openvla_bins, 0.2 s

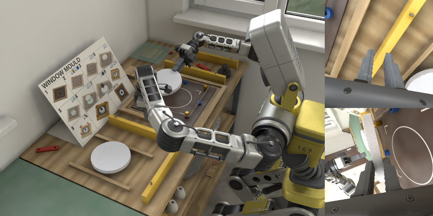R 61 -174 1570, -55 77 -33, 26 53 81, 17. L -58 30 1353, 3 73 68, -20 67 -72, 18. Base. Camera 1773, -2 -77 -64

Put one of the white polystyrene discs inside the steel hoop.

142 150 129 124 106 117 33 128 128 128 128 128 128 42 128 128 128
